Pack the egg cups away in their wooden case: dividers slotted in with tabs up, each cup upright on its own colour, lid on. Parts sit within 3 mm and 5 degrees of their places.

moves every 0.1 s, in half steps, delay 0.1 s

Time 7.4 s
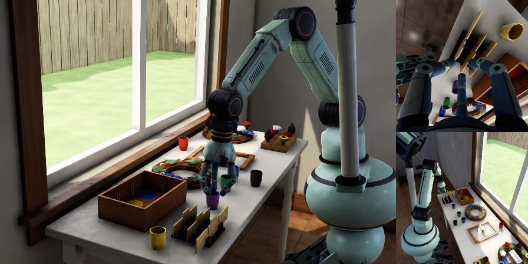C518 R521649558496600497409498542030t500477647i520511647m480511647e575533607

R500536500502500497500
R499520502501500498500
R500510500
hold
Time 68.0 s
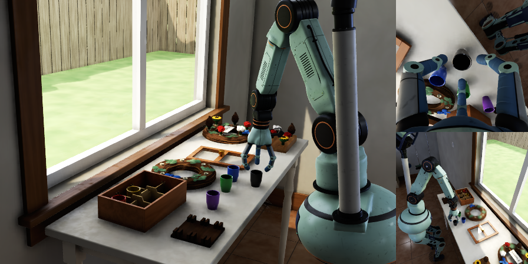C518 R565664656500600500489500401063t500460647i534520646m466520647e579524616

R497534500
R497532500t500505500i496498500m504498500
R500522500t500505500i496497500m504498500
R501512498t500505500i496497500m504498500
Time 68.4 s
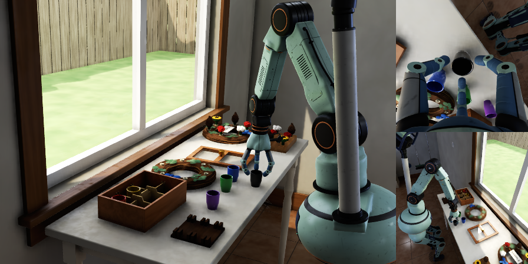C518 R565670656500600500489500401053t500466647i530518646m470517647e576528621

R500504500t500505500m504498500
Rt500505500i496498500m504498500
Rt500505500i496498500m504498500
Rt500505500i496498500m504498500
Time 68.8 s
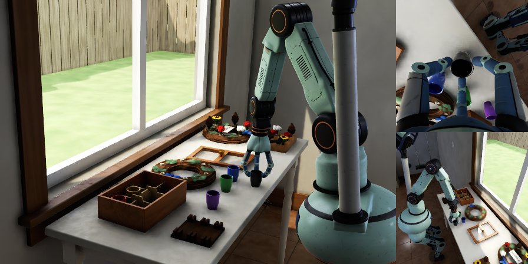C518 R565670656500600500489500401042t500472647i526515646m474515647e576528621

Rt500501500i496498500m504497500
Rt500502499i498499499m502498499
R500498500t500506497i494496497m506496497
R500484500t500510496i490494495m510494495
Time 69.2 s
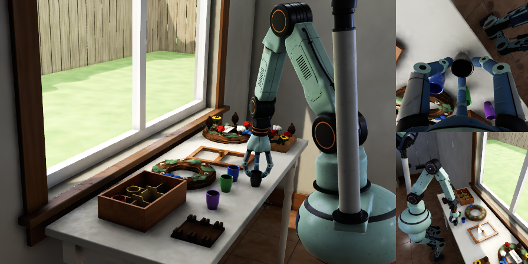C518 R565670656500600500489500401040t500473647i525515646m476514647e576528621

R500462500500498500500t500511496i489493495m512494495
R498426499500492500500t500510497i489493496
R492398494500484500500
R464404475500478500500m510493496
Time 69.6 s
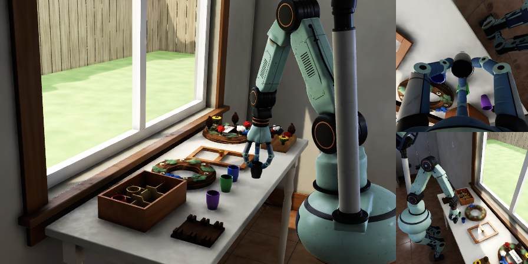C518 R564655655500600500495500400038t500474646i524514646m477514646e582520610

R433430453500472500500
R411458438498466499500
R403478432497464500500
R398488429499462502500
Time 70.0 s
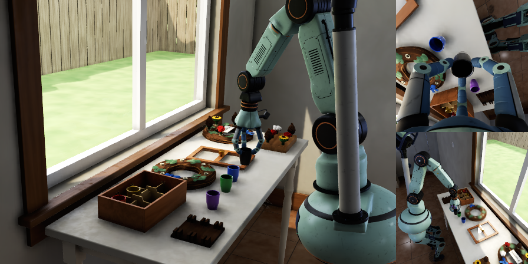C518 R547644643501600500519500402038t500474646i524514646m477514646e583516598

R398490429499460502500
R398492429497458500500
R397494428497456500500
R395498427499456502500
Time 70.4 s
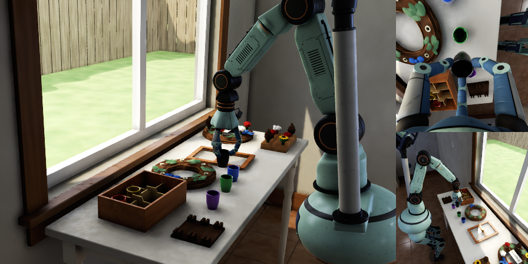C518 R525642628501600500548500412038t500474646i524514646m476514646e576517595

R395502427499456502500
R395506427499458502500
R398510429499460502500
R398514429497462500500
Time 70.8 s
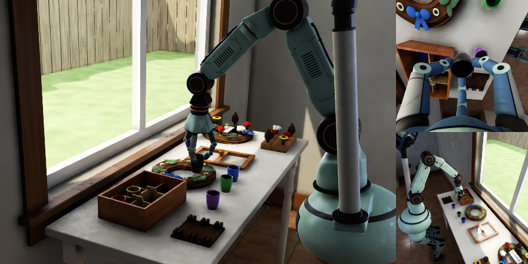C518 R506642615501600501570500429038t500474646i524514646m476514646e568521593

R397518428496466502500
R397520428498470503500i490492496
R403522432499474502500
R430528451499482502500
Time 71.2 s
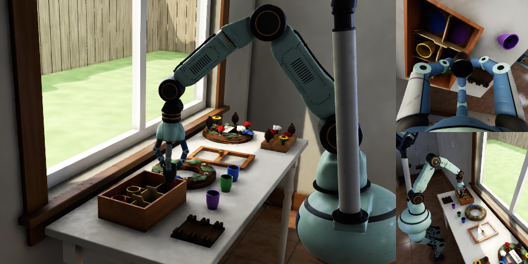C518 R484646600501600500585500448038t500474647i524514646m477514646e554529590

R456532469499490502500
R480524486
R495516497
R500510500
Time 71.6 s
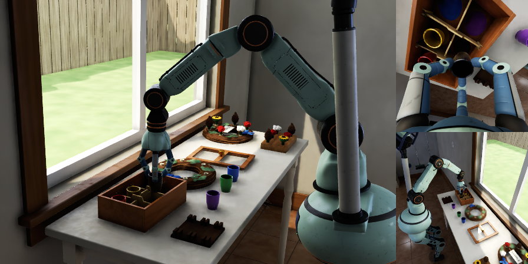C518 R476651594500600500589500454038t500474647i524514646m477514646e546536588

hold
hold
R502500501
hold
hold
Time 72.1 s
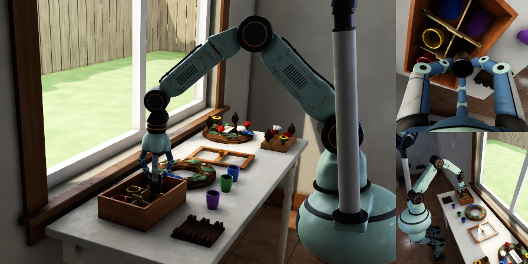C518 R476652594500600500589500454038t500474647i524514646m477514646e545537588

R498514499504498501500
R498532499506498502500
R498544499506500502500
R500550500
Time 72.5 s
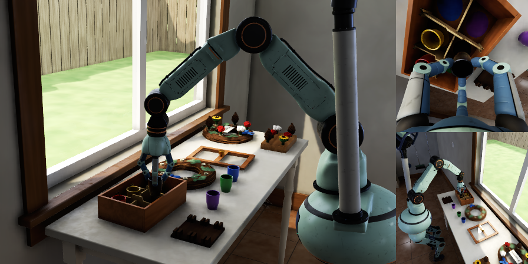C518 R476656594499600502589501454038t500474647i524514646m477514646e544538587

R500548500
R500542500
R500530500
R501518498
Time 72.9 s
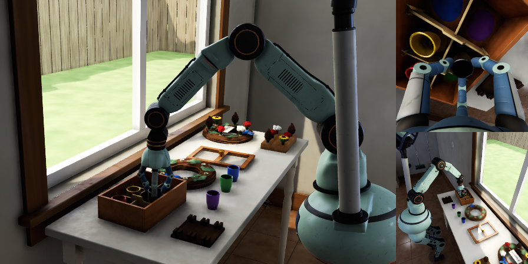C518 R476666594499600504589502454038t500474647i524514646m477514646e539543587

R500510500
R500506500
hold
hold
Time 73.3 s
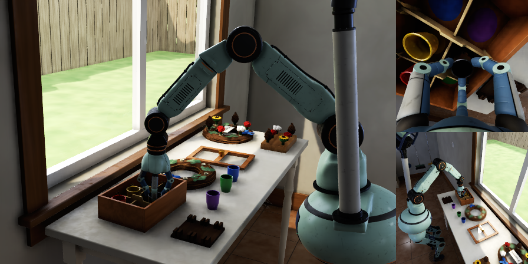C518 R476669594499600504589502454038t500473647i524514646m477514646e538544588

Rt500505498i495496498m505496498
R500500500t500501500i499500500m500500501
R503498500t500498500i502501500m498501500
R504498498t500496500i504502500m496502500
R504494498t500496500
R501486498
R500472500i500501500m500501500
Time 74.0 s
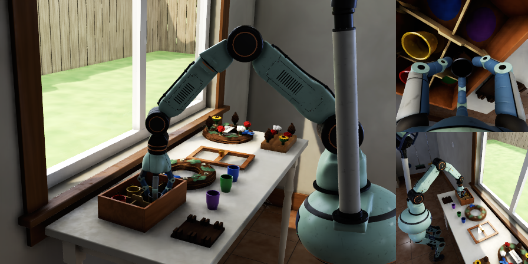C518 R476668594499600504589502454046t500469647i528516646m473516646e539543587

R500464500t500498500m500501500
R500476500i500500501m499500500
hold
hold
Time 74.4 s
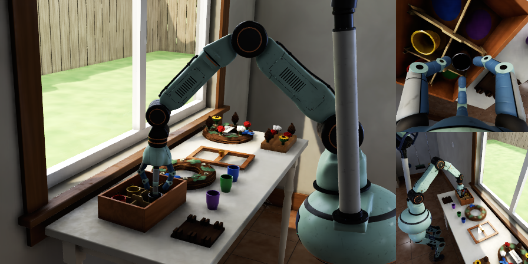C518 R476662594499600504589503454048t500468647i528517646m473516646e541540587

R500500500
R500496500t500495500i505503500m495503501
R502482501t500493500i506503500m494504501
R507466507
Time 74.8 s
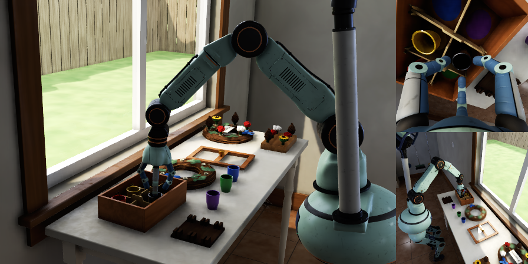C518 R476661594499600504589502454053t500465647i530517647m470517646e542540587

R530454531500508500500m497502500
R555450558500516500500
R573462578498524499500
R579478587498528499500
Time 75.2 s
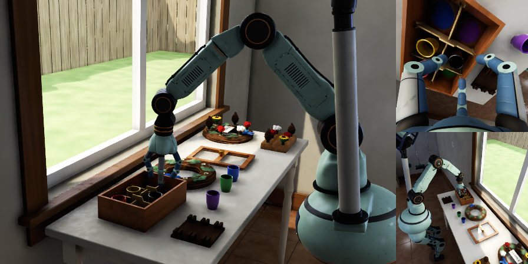C518 R484652602499600503585503447062t500460647i534519647m466520647e552531591

R579488587500530500500
R580490585500532500500
R580492585498534499500
R581494586498536499500
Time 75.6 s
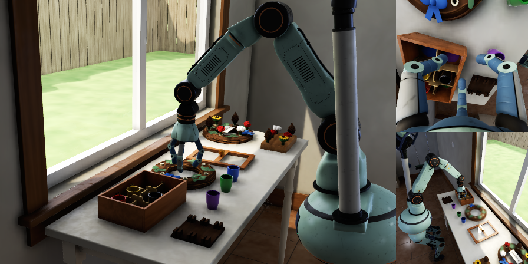C518 R502649621499600502570502429063t500460647i534519647m466520647e562525597

R580498588500538500500
R581502586500538500500
R580506585498536499500
R578510584500534497500
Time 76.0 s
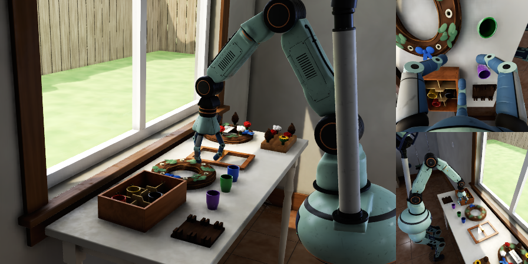C518 R519649639499600501548501412063t500460647i534519647m466520647e569523603

R579514587501534498500
R579518587501530498500
R576528583498526499500
R569540573500524500500
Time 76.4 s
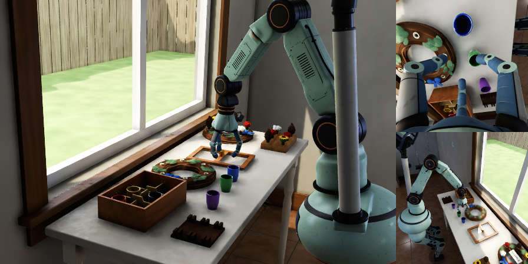C518 R537652658499600500525500403063t500460647i534519647m466520647e573525613

R541548546501516498500
R515548518501508498500
R500534503
R501518498
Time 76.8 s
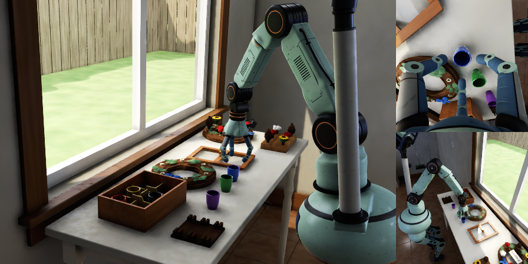C518 R544662666500600499515499401063t500460647i534519647m466520647e571530620

R501508498
hold
hold
hold
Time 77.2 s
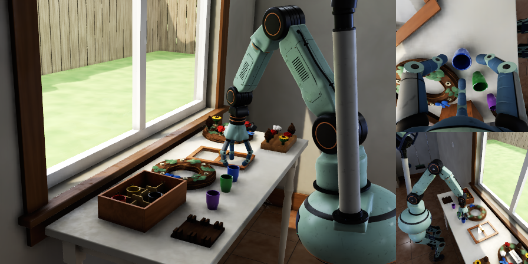C518 R544664666500600500515500401063t500460647i534519647m466520647e571531621

R500518500t500506500i495497500m505497500
R500532500
R500532500t500506500i495497500
R500522500t500506500i495497500m505497500
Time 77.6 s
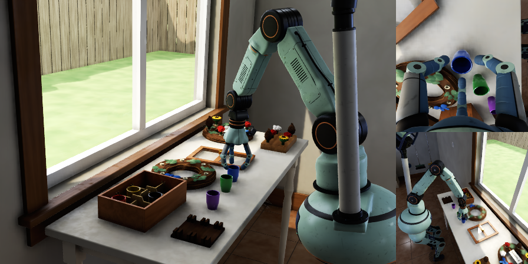C518 R544669666500600500515500401052t500466647i530517647m470517647e569533623

R500512500t500506500i495497500m505497500
Rt500506500i495497500
Rt500506500i495497500m505497500
R500500500t500506500i495497500m505497500
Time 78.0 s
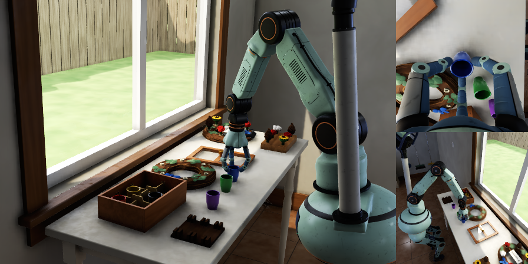C518 R544670666500600500515500401041t500472647i525514647m475515647e568534624

Rt500502499i497499499m502499499
Rt500505498i493496497m507496497
Rt500509496i488493494m511493495
R500498500t500510496i487492494m513492495
R500484500i488493495m512493495
R500464500
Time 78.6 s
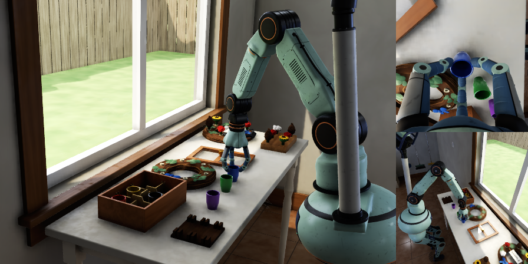C518 R544670666500600500515500401038t500473647i523513646m476514646e568534624

R498430499
R493402495500498500500
R468404480500496500500
R438426464500496500500
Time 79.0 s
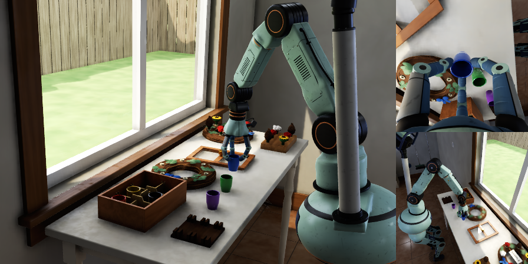C518 R544656665500600500516500401038t500473647i523514646m476514646e573527617

R415456450498494499500
R402476444498494499500
R401486443500494500500
R398490441499494502500i489492495
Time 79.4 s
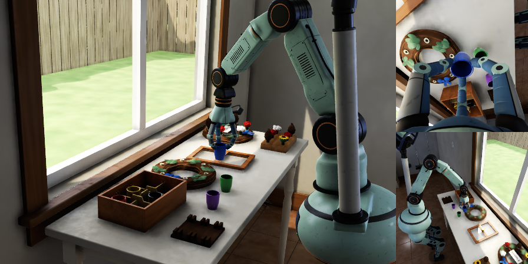C518 R524644654501600500520500402038t500473647i523514646m476514646e570524607

R398492441499494502500
R398496441499494502500
R398500441499494502500
R398506441499494502500
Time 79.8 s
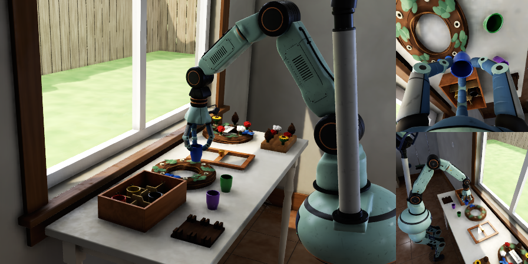C518 R502643642500600501524501403038t500473647i523513646m476514646e560529604

R399510442499494502500
R399514442499494502500
R399516442499494502500
R406520446
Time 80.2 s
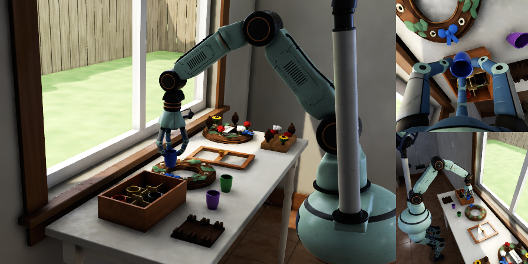C518 R480645629500600500529500404038t500473647i523513646m476514646e547538601

R430526461499498502500
R460528477
R484522491
R497516498
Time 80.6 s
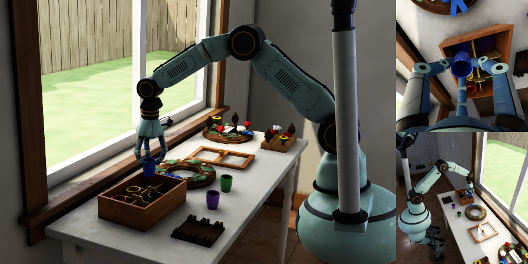C518 R467651621500600500530500405038t500473647i523513646m476514646e540546599

R500508500
Rt500510496i490492495m510492495
R502500501
hold
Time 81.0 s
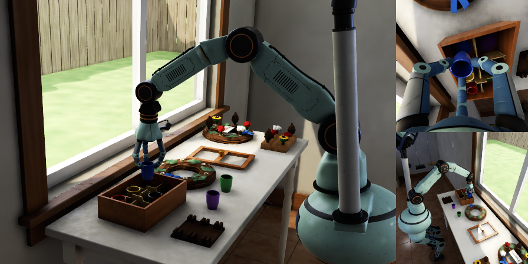C518 R467652621500600500530500405038t500473647i523513646m476514646e540546599

R500500500
hold
R500502500
R500514503
R500528503
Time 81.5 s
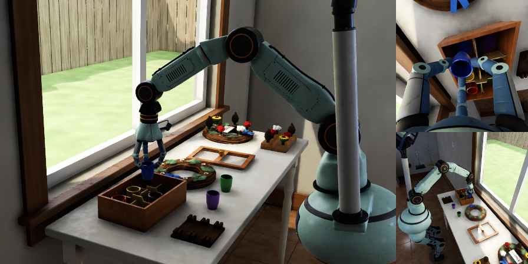C518 R467654621500600500530500405038t500473646i523513646m476513646e539547600

R499542502
R500550500
R500548500
R500542500
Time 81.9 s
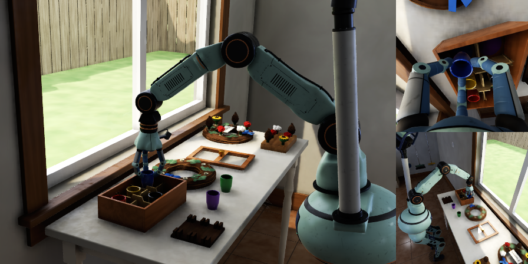C518 R467663621500600500530500405038t500473646i523513646m476513646e536551601

R500530500
R500520500
R500510500
R500504500
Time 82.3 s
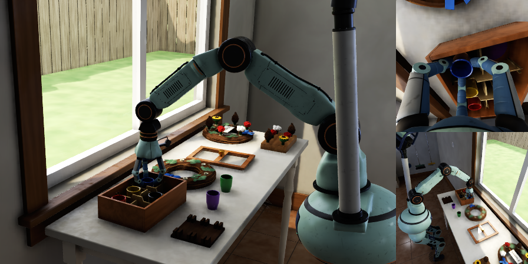C518 R467668622500600500530500405038t500473646i523513646m476513646e535554601

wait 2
Rt500505498i495496498m505496498
Rt500500501i499500500m501500500
R500498500t500498500i502501500m498501500
R500496500t500496500i504502500m497502500
R500492500t500490499i510506500m491505500
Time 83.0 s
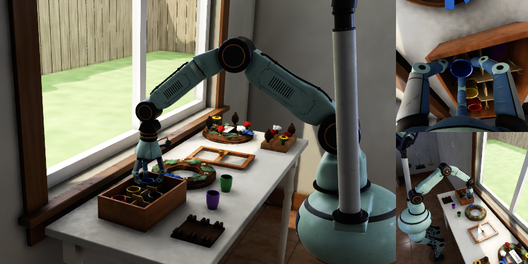C518 R467668622500600500530500405042t500471647i524514646m475514646e535554601

R501486498t500489499i510506500m490506500
R501476498t500492500i507505500m493504500
R501464498t500497500i503502500
R503454500
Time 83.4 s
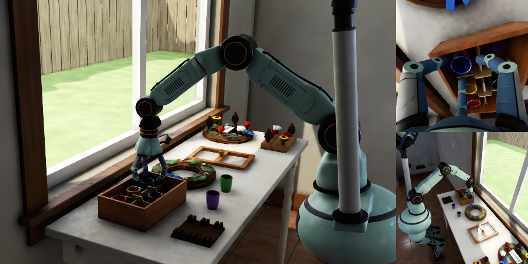C518 R467663621500600500530500405063t500460646i534520646m466520646e536551601

R512448496500504500500
R548450487500520500500
R582456477498540499500
R600470472498556499500
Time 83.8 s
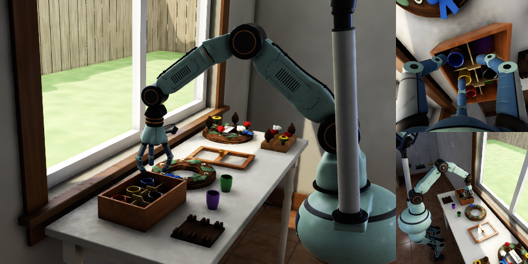C518 R477653619499600500515500401063t500460646i534520646m466520646e545539598

R606484471498566499500
R604494473500570497500
R602500473500570497500
R600506472498570499500
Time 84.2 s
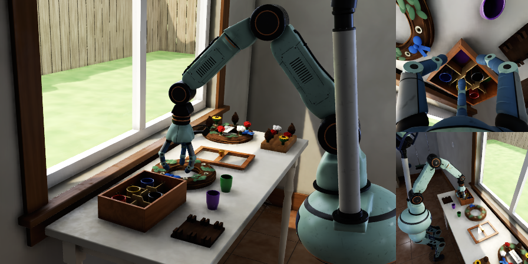C518 R499650612500600500465500406063t500460646i534520646m466520646e559526594

R602512473498568499500
R602526473498566499500
R590540475500556497500
R558548484500538497500
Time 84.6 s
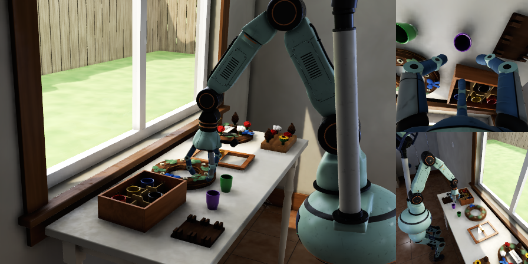C518 R520656607500600500426500433063t500460646i534520646m466520646e567521592

R521546495500518500500
R503536500500508500500
R498520499
R498508499
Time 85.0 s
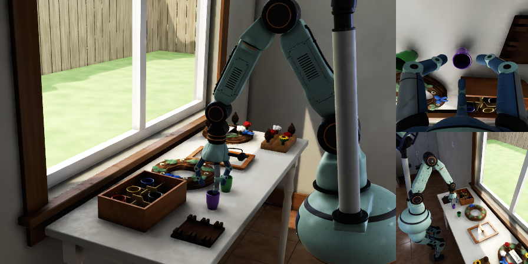C518 R523663606500600500420500440063t500460646i534520646m466520646e563524594

R500502500
hold
hold
R499516502t500505500i496498500m504498500
R500530503
